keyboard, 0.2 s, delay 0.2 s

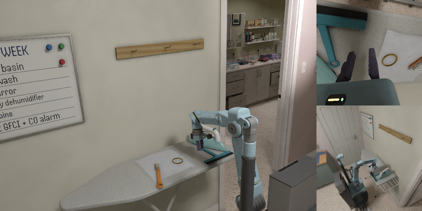R 204 721 1387, 3 98 -20, -61 -14 -78, 32. Camera 1688, -2 30 96, 100 7 0

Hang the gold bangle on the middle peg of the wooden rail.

> a7 f2 s1 k1 e8 l1 x6
